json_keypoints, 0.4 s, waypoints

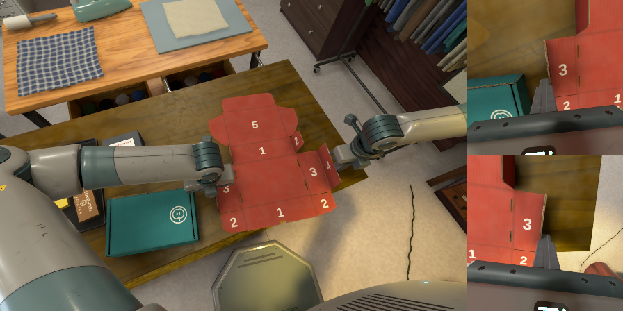R 419 -225 47, 0 0 -100, -1 -100 0, 0. L 424 200 47, 0 -1 -100, 0 -100 1, 0. Base. Camera 214 212 781, 40 -14 -91, -21 -98 5
{"right": {"points": [418.5, -225.4, 167.5, 419.1, -214.9, 47.5, 418.8, -234.9, 47.4]}, "left": {"points": [423.7, 201.3, 166.9, 424.2, 189.7, 47.1, 424.3, 209.7, 46.8]}, "base": [0.0, 0.0, 0.000]}

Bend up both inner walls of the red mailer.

{"right": {"points": [417.6, -224.9, 159.8, 418.0, -214.9, 39.8, 417.8, -235.2, 39.8]}, "left": {"points": [421.6, 201.0, 159.4, 422.0, 190.4, 39.4, 422.1, 210.5, 39.3]}, "base": [-0.2, 0.0, 0.000]}
